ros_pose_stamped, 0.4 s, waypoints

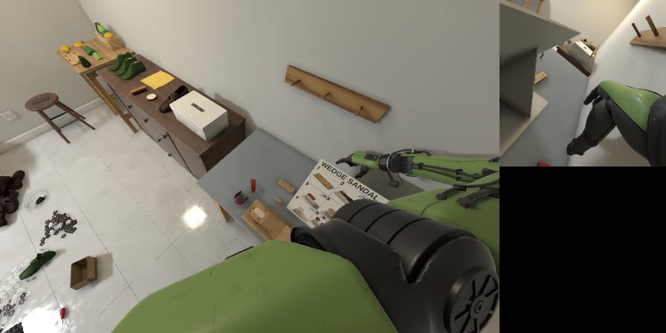R 307 -578 157, 17 1 -99, 88 45 16, 58, tips 15 -3 124, 15 97 126, 6 44 75, -10 40 66. Base. Head -22 58. Camera 114 -26 797, 49 -20 -85, -38 -93 0
pose: {position: {x: 0.3071, y: -0.5784, z: 0.1567}, orientation: {x: 0.520, y: 0.850, z: 0.049, w: 0.071}}
gripper: {position: 0.0584}
thumb: {thumb_x: 0.0150, thumb_y: -0.0030, thumb_z: 0.1243}
index: {index_x: 0.0151, index_y: 0.0968, index_z: 0.1255}
middle: {middle_x: 0.0058, middle_y: 0.0440, middle_z: 0.0746}
ring: {ring_x: -0.0097, ring_y: 0.0400, ring_z: 0.0660}
base: {forward: 0.0000, left: 0.0000, turn_left: 0.000}
head: {pan: -0.385, tilt: 1.012}

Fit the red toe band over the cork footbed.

pose: {position: {x: 0.2393, y: -0.6253, z: 0.1403}, orientation: {x: 0.447, y: 0.889, z: -0.034, w: 0.089}}
gripper: {position: 0.0578}
thumb: {thumb_x: 0.0149, thumb_y: -0.0026, thumb_z: 0.1244}
index: {index_x: 0.0149, index_y: 0.0969, index_z: 0.1255}
middle: {middle_x: 0.0058, middle_y: 0.0440, middle_z: 0.0747}
ring: {ring_x: -0.0097, ring_y: 0.0400, ring_z: 0.0659}
